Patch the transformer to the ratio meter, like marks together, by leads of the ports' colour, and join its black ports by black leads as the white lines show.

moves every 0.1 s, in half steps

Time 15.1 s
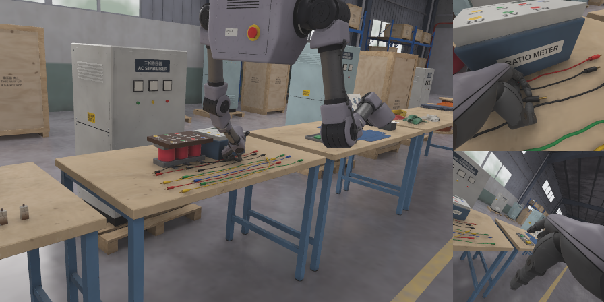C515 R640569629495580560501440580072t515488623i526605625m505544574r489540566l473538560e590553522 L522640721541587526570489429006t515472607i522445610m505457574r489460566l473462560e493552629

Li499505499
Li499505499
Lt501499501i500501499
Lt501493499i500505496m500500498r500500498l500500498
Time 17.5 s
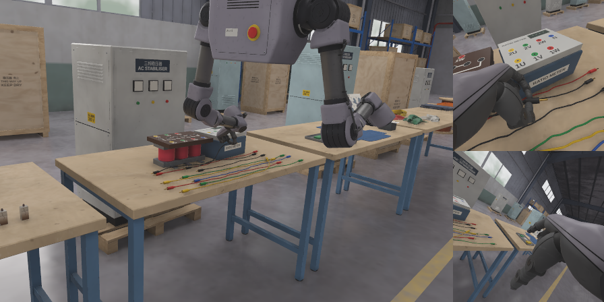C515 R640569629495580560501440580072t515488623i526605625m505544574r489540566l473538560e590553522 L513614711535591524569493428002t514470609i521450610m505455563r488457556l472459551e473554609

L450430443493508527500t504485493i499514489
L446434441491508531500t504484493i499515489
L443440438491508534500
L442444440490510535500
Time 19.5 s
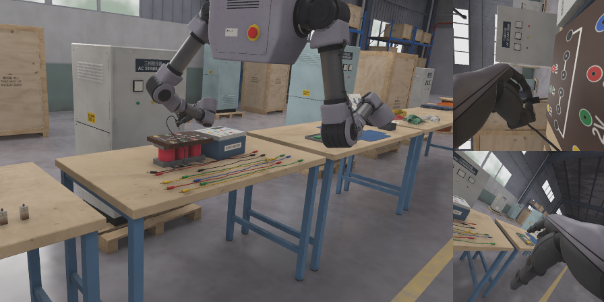C515 R640569629495580560501440580072t515488623i526605625m505544574r489540566l473538560e590553522 L442587694423564500522526406003t514470609i521450610m505454562r488457556l472459550e437538610

L477538525t503485494i499514489
L490532513t503484493i499515488
L497520506500502500500t503486494i499514490
Lt503491497i499510493
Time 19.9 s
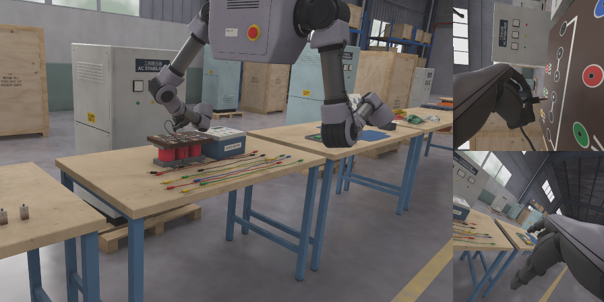C515 R640569629495580560501440580072t515488623i526605625m505544574r489540566l473538560e590553522 L438595699423564500522526406002t514470609i521450610m505454562r488457556l472459550e439539612

Lt503492497i499508494
hold
hold
hold
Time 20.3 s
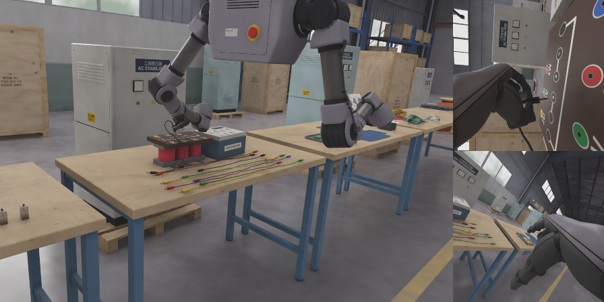C515 R640569629495580560501440580072t515488623i526605625m505544574r489540566l473538560e590553522 L438595699423564501521526406003t514470609i521450611m505454562r488457556l472459550e439539612

hold
hold
L497510503
L497520506
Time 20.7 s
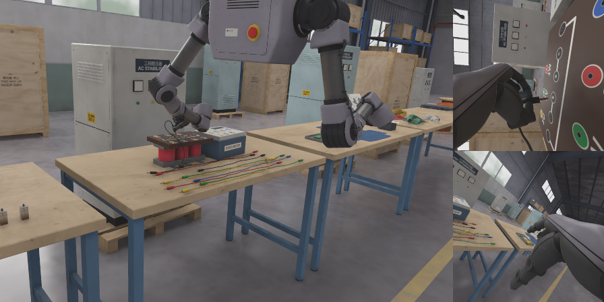C515 R640569629495580560501440580072t515488623i526605625m505544574r489540566l473538560e590553522 L437596700423564501521526406003t514470609i521450611m505454562r488457556l472459550e440540612

L497516506
L497508503
L496504501
L496504501
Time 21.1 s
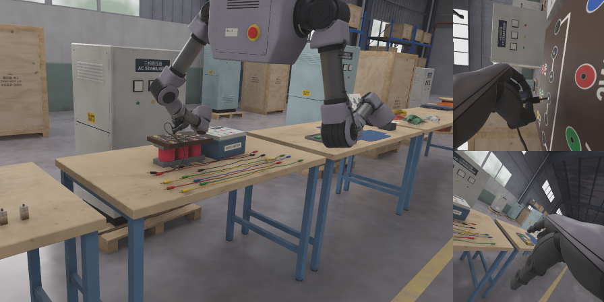C515 R640569629495580560501440580072t515488623i526605625m505544574r489540566l473538560e590553522 L437598701423564501521526406003t514470609i521450611m505454562r488457556l472459550e441541612

L496504501
hold
L500504500
L503504500
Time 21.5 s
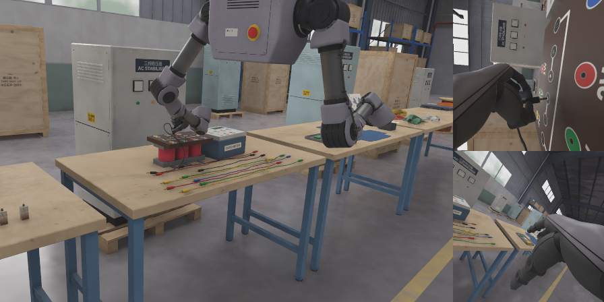C515 R640569629495580560501440580072t515488623i526605625m505544574r489540566l473538560e590553522 L436599701423564501521526406003t514470609i521450610m505454562r488457556l472459550e441541613

L508502500
L513500502
L510500502
hold
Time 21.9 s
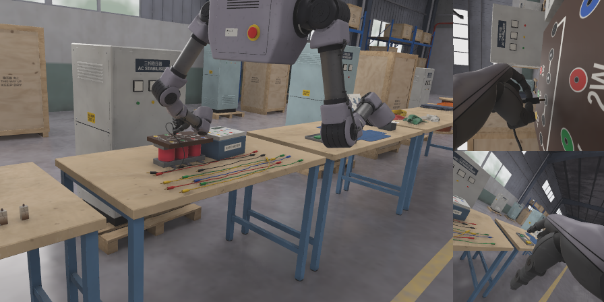C515 R640569629495580560501440580072t515488623i526605625m505544574r489540566l473538560e590553522 L438599701423564501521526406003t514470609i521450611m505454562r488457556l472459550e442542612

hold
hold
hold
hold
L507498502500500497500i499510493
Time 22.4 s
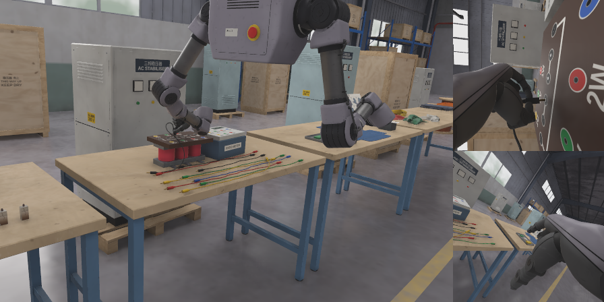C515 R640569629495580560501440580072t515488623i526605625m505544574r489540566l473538560e590553522 L438599701423564501521526406003t514470609i521450611m505454562r488457556l472459550e443542612

L511498503503500494500t502490496i499511492
L511500503503500492500
L508500500502498490500
L503502500503498486500
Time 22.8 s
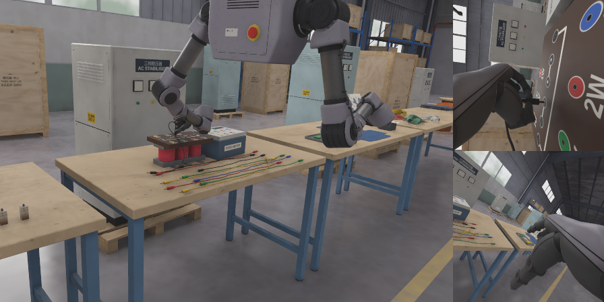C515 R640569629495580560501440580072t515488623i526605625m505544574r489540566l473538560e590553522 L440599701427568501523526406003t513470609i521450611m505454562r488457556l472459550e442541612

L500504500505498482500t503489496
L499506499506498477500
L497506497507498473500t504487494i499512491
L496506499509498469500t504485494i499514490
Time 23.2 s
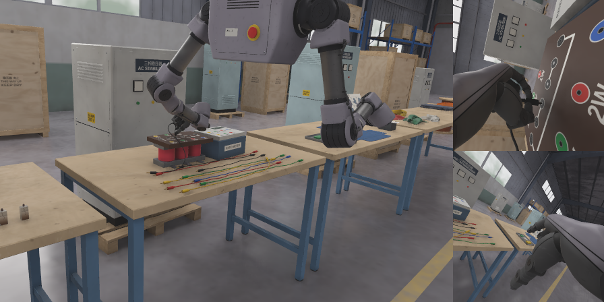C515 R640569629495580560501440580072t515488623i526605625m505544574r489540566l473538560e590553522 L440600701439579504529526408003t513470609i521450611m505454562r488457556l472459550e436537612

L497504497508498468500t504487494i499512491
L499504496509498466500t504488495i499511492
L500506494508498468500t504489496
L502510493505498479500
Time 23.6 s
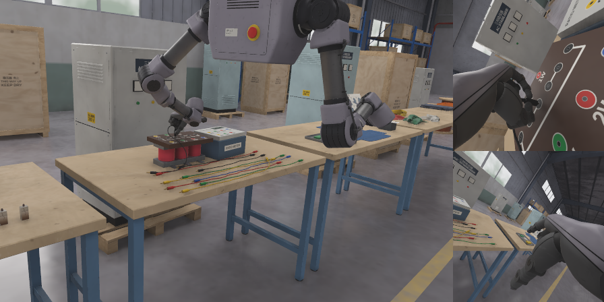C515 R640569629495580560501440580072t515488623i526605625m505544574r489540566l473538560e590553522 L440602701460591508536524410003t513469609i521449611m505454562r488457556l472459550e427529613

L502514493t504488495i499513490
L502520493t504486494i499515489
L497522491t504484493i499516488
L493524487t504483492i499517488
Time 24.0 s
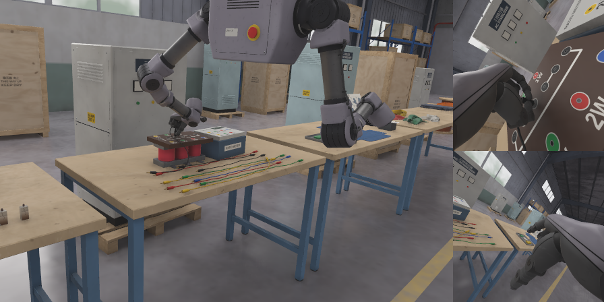C515 R640569630495580560501440580072t515488623i526605625m505544574r489540566l473538560e590553522 L442603701464593509537523410000t513468608i521453608m505454562r488457556l472459550e427529612

L492522489t504482492i499511491
Li499512491
Lt505482492m500502501
Li499511489
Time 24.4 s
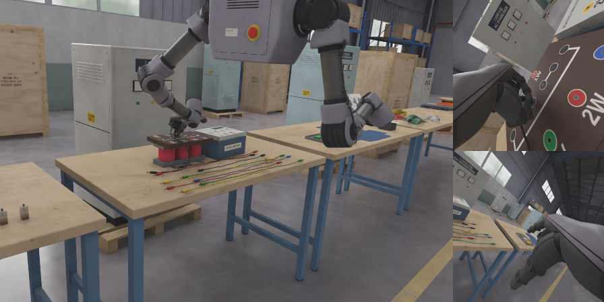C515 R640569630495580560501440580072t515488623i526605625m505544574r489540566l473538560e590553522 L442604700464593509537523410000t513465607i520458607m505453562r488457556l472459550e427529612

Li499511489
hold
L489520489
L487522487
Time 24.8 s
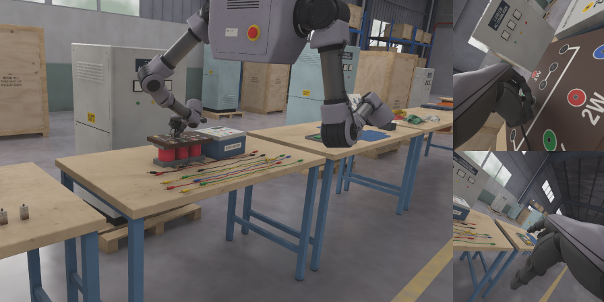C515 R640569630495580560501440580072t515488623i526605625m505544574r489540566l473538560e590553522 L442604700463593509537523410000t512465607i520458607m505453562r488457556l472459550e427530611

L489526486
hold
L490524484
L488524481
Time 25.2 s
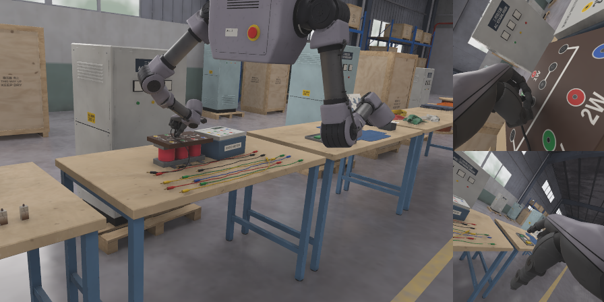C515 R640569630495580560501440580072t515488623i526605625m505544574r489540566l473538560e590553522 L442605700463593509537523410000t512465607i520458607m505453562r488457556l472459550e428530611

hold
L486524486
L487524490
L487524487
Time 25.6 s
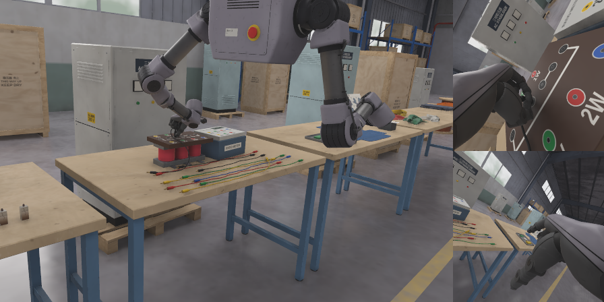C515 R640569630495580560501440580072t515488623i526605625m505544574r489540566l473538560e590553522 L442605700463593509537523410000t512465607i520458607m505453562r488457556l472459550e428530611

L488524484
hold
hold
Rt500502501i500498501 L494512491m500501501
Rt500505501i499495501 L500502497t505488495i500504494m500502503r500501502l500501502
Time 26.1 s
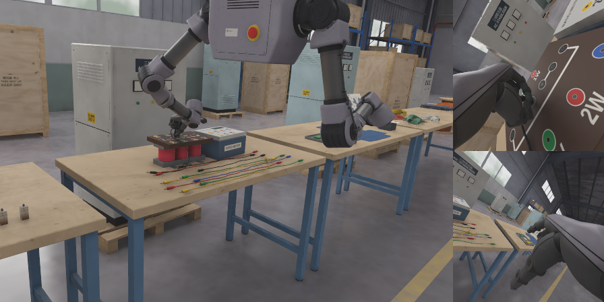C515 R640569630495580560501440580071t515488623i526605625m505544574r489540566l473538560e590553522 L442605700463593508537523410000t512464607i520458607m505453562r488457556l472459550e428530611

Rt500508501i499492501 L500500500t504499499i501490500m500503507r500503506l500501504
Rt500510501i499491500 L501498501t504507502i502480503m500503510r500501507l501502507
Rt500511501i499490500 L507484502t503508502i502481503m500501507r500501506l500501506
Ri499490496 L514466500503500500500m500500508r500501507l500501504
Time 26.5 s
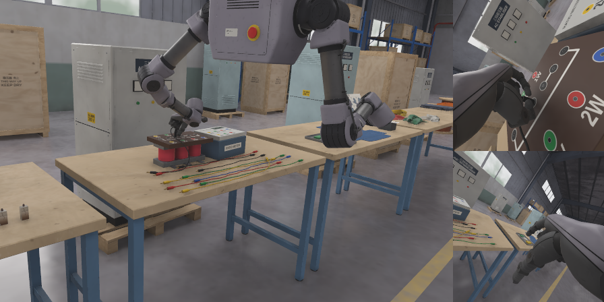C515 R640569629495580560501440580058t515496624i525595626m505544574r489540566l473538560e590553522 L443603700463593508538523410001t516466608i522444608m505456570r489459562l473461556e427529612

Rt500504499i499490491 L517442503m500500506l500501503
Rt500502496i500490487 L521424505500500500500i500499500m500501503r500501502
Rt500505492i500491488 L535424496489504497500m500500499r500500499
Rt500508488i499491493 L547442482476510495500m500500498
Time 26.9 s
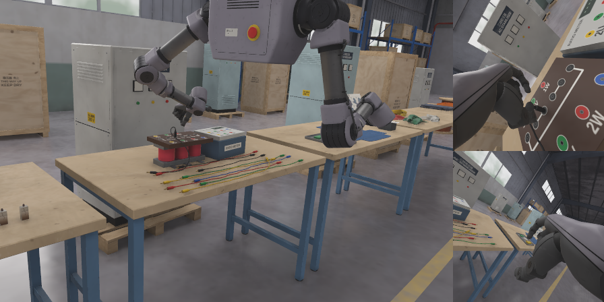C515 R640569629495580560501440580040t515506622i524579613m505544574r489540566l473538560e590553522 L448589700465593507537521409010t516471609i522436610m505456575r489460567l473462560e420520619

Rt500510486i499490497 L553472471465518495500
Rt500510490i499490499 L553504468460522494500
Rt500510495i500495500 L556522468461526491500
Rt500510499i500495500 L558530471462530487500
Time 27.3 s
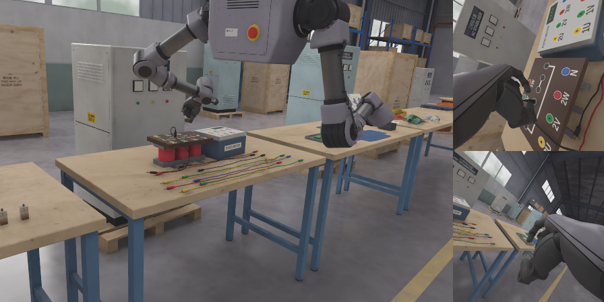C515 R640569629495580560501440580022t515518609i523567610m505544574r489540566l473538560e590553522 L460587693469594487522494403010t516471609i522436610m505456574r489460566l473462560e419517624

Rt500511500i500496500 L561530474466532483500
Rt500506498i499492497m500500499r500500499l500500499 L564528477471534481500
Rt500496500i500499500m500499500r500499500 L568526478475536480500
Rt500497500m500499500r500500501 L571524481478536477500
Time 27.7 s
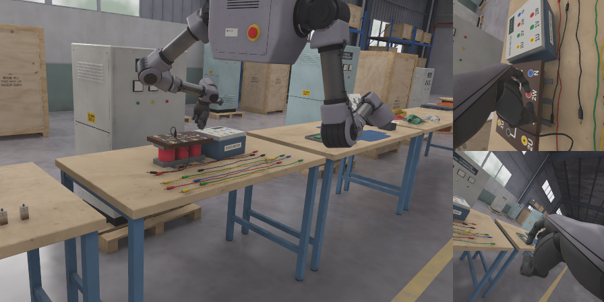C515 R640569629495580560501440580011t516527608i522561608m505544574r489540566l473538559e590553522 L474593687475593473495471405010t516471609i522436610m505456574r489460566l473462560e424524622

Rt500501501m500500501r500500501 L577522484481536474500
Rl500500501 L579516487486536474500
Rt500503499i500498499m500501500 L585512487491538473500
Rt501513494i499487493m500500497r500500497l500500499 L584508489493538470500
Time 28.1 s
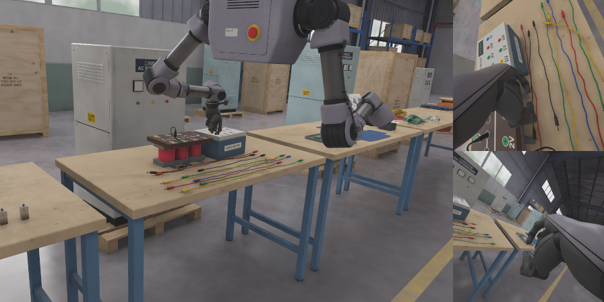C515 R640569629495580560501440580012t516527609i522564610m505543575r489540567l473538559e590553522 L490597683483593468467464413010t516471609i522436610m505456574r489460566l473462560e432533620

Rt500501500i500501500m500500499r500500499l500499500 L586502491498538469500
R500500500499500501500t500499501i501504502 L591498496502538467500
R500504497494500506500r500500501l500500501 L593492496505536468500
R499508493488500514500m500500501r500500501 L592488497508534468500
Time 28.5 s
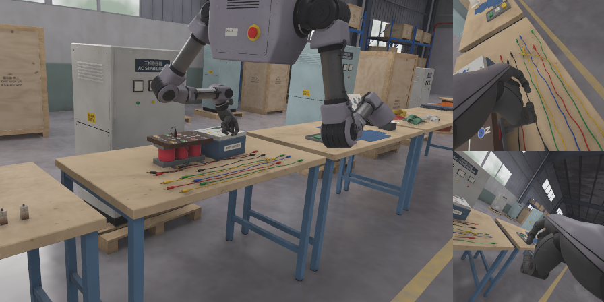C515 R640569629494581559502441581009t516530608i522563609m505543574r489540565l473537560e590553522 L512597682497596470433476429010t516471609i522436610m505456574r489460566l473462560e441540619

R497512489481502521500 L593482499512534466500
R497512486477506525500 L593478501515532466500
R499514482473510529500 L596472504516530465500
R502514479470512529500 L593468504519528465500
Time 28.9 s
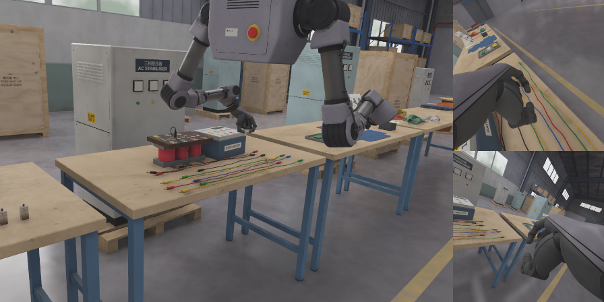C515 R639572625480587546515457589010t516529608i522564610m505543574r489540566l473538560e592553524 L533592682515597479415502447010t516471609i522436610m505456574r489460566l473462560e452546619

R503512477467514529500 L593462504522526465500
R505512476468516528500 L590460504523524466500
R507510476468520528500 L590454507525522465500
R509508475470522526500 L586450506525518465500
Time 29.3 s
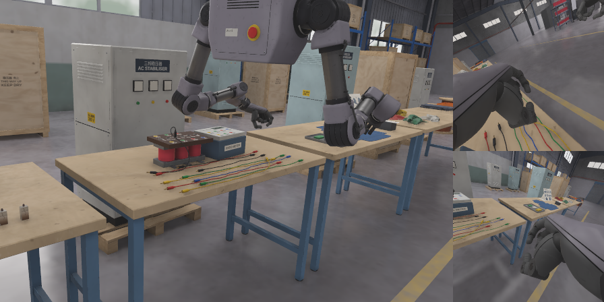C515 R639575619465589528533483593010t516529608i522564610m505543574r489540566l473538560e594553526 L554583684537593490411532466010t516471609i522436610m505456574r489460566l473462560e463550619

R510506476471522522500 L581448506525514468500
R510506476474522519500 L572450505523512472500
R507504482479520515500 L562452507522510473500
R507502487484516510500 L549460505519508479500
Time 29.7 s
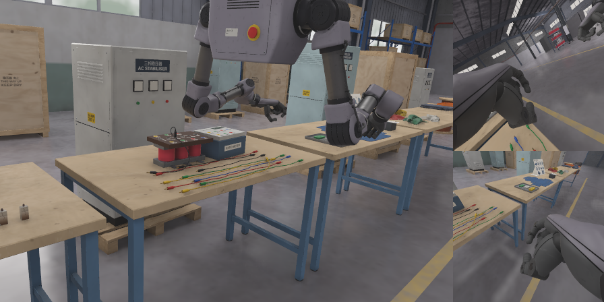C515 R641576614456588518549507587010t516529608i522564610m505543574r489540566l473538560e595552528 L571572685556583501418555483010t516471609i522436610m505456574r489460566l473462560e473552620

R504500493491508506500 L531476503510504487500
hold
L500500500501500499500
L497500500
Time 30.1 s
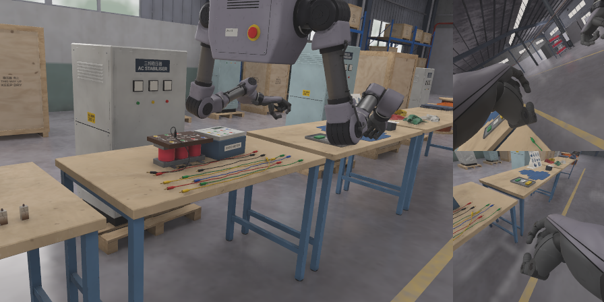C515 R641576613454587517552511585010t516529608i522564610m505543574r489540566l473538560e596552528 L575568686560580504421560487010t516471609i522436610m505456574r489460566l473462560e476553620

hold
hold
hold
B499502502
B497508508
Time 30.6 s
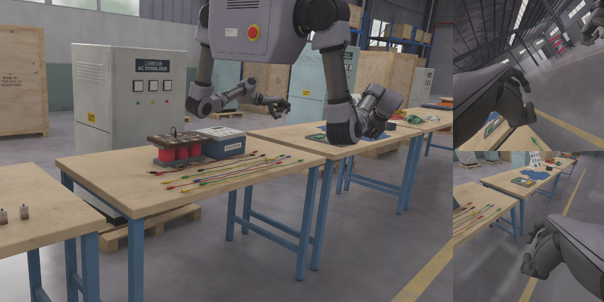C515 R641576614454587516552511585010t516529608i522564610m505543574r489540566l473538560e596552529 L574568686560579505421561487010t516471609i522436610m505456574r489460566l473462560e475553620

R497502500 B493516518
B489525528
B485533536
B481539544
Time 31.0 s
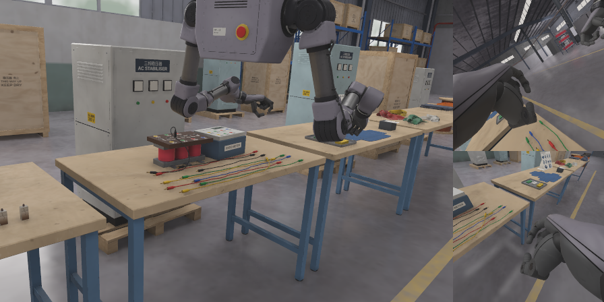C515 R623576628453587512543511589010t516529608i522564610m505543574r489540566l473538560e587552537 L550568693560580510423561480010t516471609i522436610m505456574r489460566l473462560e461553619

B478545551
B475550557
B473555562
R497500500 B471558566
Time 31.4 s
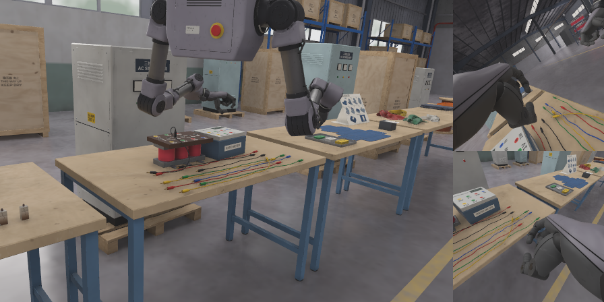C515 R585576649451587503527511596010t516529608i522564610m505543574r489540566l473538560e567552553 L501568701557580521428561466010t516471609i522436610m505456574r489460566l473462560e428553612

B469561570
B468562572
B469561571
B469560569
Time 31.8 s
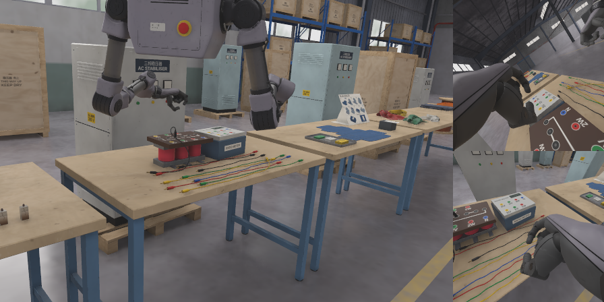C515 R534576666452587493506511599010t516529608i522564610m505543574r489540566l473538560e538552569 L441568699551580532437560452010t516471609i522436610m505456574r489460566l473462560e390553597

B470558567
B471556565
B474553560
B477548554
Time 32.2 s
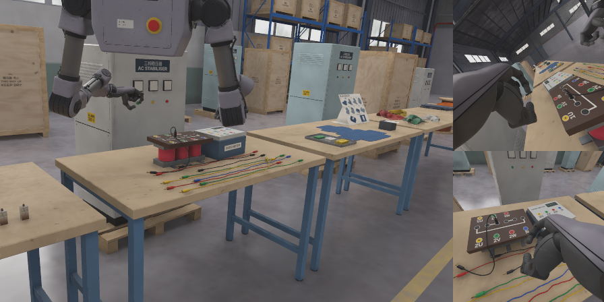C515 R488576671454587484487511598010t516529608i522564610m505543574r489540566l473538560e509552577 L391568686544580541447560441010t516471609i522436610m505456574r489460566l473462560e358553575

B480541547
B483534539
B487527531
B492520522
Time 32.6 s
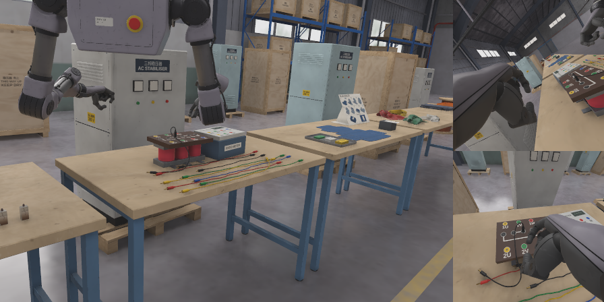C515 R461576670456587479476511596010t516529608i522564610m505543574r489540566l473538560e491552579 L363568674539580546454560435010t516471609i522436610m505456574r489460566l473462560e341553559

B496511513
hold
hold
hold
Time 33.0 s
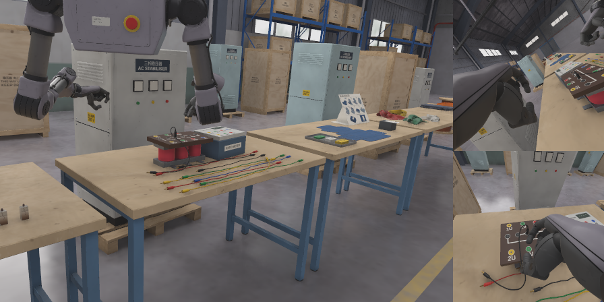C515 R458576670456587478475511596010t516529608i522564610m505543574r489540566l473538560e487552579 L360568673539579547455561434010t516471609i522436610m505456574r489460566l473462560e338553556

hold
hold
hold
R504518499
R510538496499498501500
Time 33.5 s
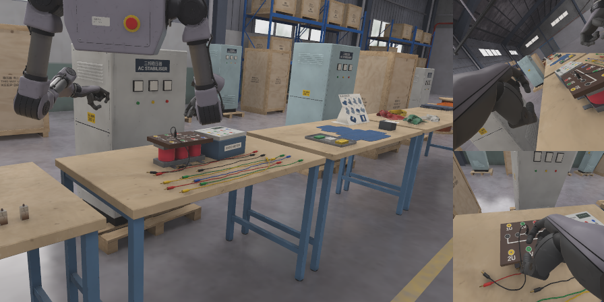C515 R458577670456587478475511596010t516529608i522564610m505543574r489540566l473538560e488552578 L360568673539580547455560434010t516471609i522436610m505456574r489460566l473462560e339553556

R517556492
R521568490501498501500
R526582486
R530588485500500503500
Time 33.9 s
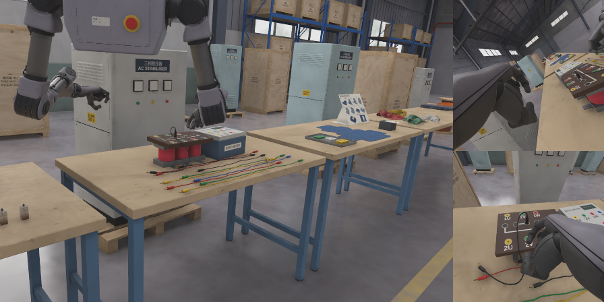C515 R462592668456587478473511596010t516529608i522564610m505543574r489540566l473538560e491552575 L360568673539580547455560434010t516471609i522436610m505456574r489460566l473462560e338553556

R533590482499502501500
R533590482501504499500
R530592485501506499500
R526592489500506497500
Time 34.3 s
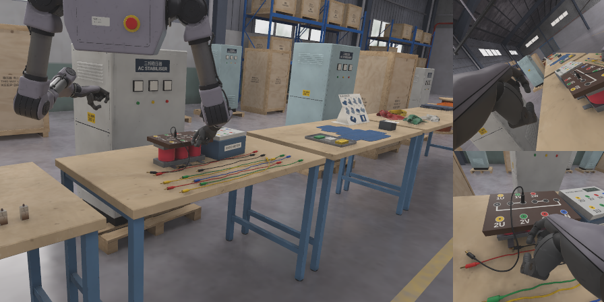C515 R469612665454586478475511596010t516529608i522564610m505543574r489540566l473538560e493552573 L359568672539580547455560434010t516471609i522436610m505456574r489460566l473462560e338553556

R511590500501504496500
R490584513501504496500
R471566522
R461544529
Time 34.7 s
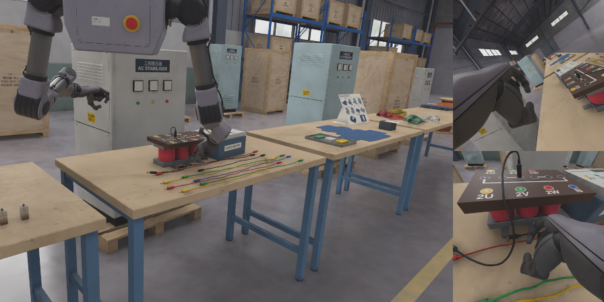C515 R468630667455587480478511597010t516529608i522564610m505543574r489540566l473538560e487552580 L360568673538580547455560434010t516471609i522436610m505456574r489460566l473462560e339553556

R464524526
R470514521500498500500
R483506508
R496500504
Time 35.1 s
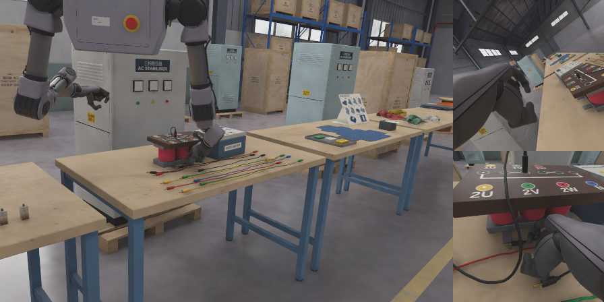C515 R462633671455587479477511597010t516529608i522564610m505543574r489540566l473538560e481552587 L359568673538580547455560434010t516471609i522436610m505456574r489460566l473462560e339553556

hold
hold
R486504505
R472510511500502500500
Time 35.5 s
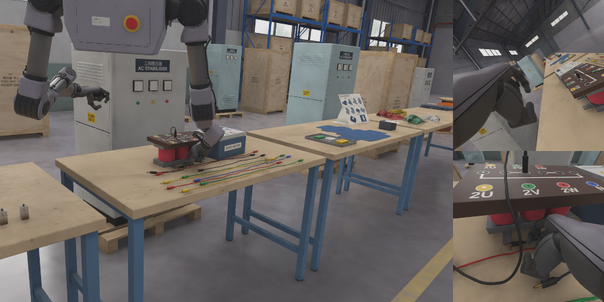C515 R462633671456587479477511597010t516529608i522564610m505543574r489540566l473538560e480552588 L360568673539580547455560434010t516471609i522436610m505456574r489460566l473462560e338553556

R466516516
R471520517501502499500
R483520511
R493520504
